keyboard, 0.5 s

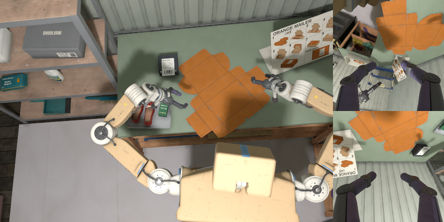R 318 1435 637, -28 74 61, -96 -16 -24, 50, tips 0 -34 146, 0 33 147. L -57 1436 538, 63 77 13, -44 21 87, 50, tips 0 34 146, 0 -33 147. Base. Camera 2620, -9 94 32, 100 9 0

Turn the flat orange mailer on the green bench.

R> d3 f2 w2 L> d3 w2 B 65 -80 5.4
